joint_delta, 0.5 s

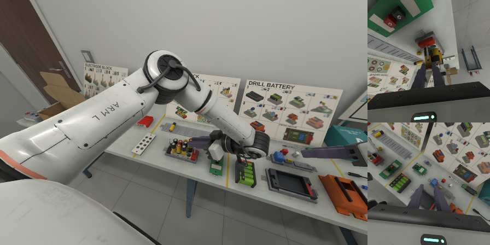R joints 80 62 -71 106 -95 66 4, 557 -226 182, 45 36 -82, 63 -77 0, 36. L joints 104 -7 -130 80 -90 103 -24, 487 167 100, 19 80 -57, -97 22 -1, 20. Torso joints 387. Base. Head 27 40. Camera 146 39 516, 68 35 -64, 46 -89 0

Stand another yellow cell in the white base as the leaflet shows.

L494499497497497497502480 E499500
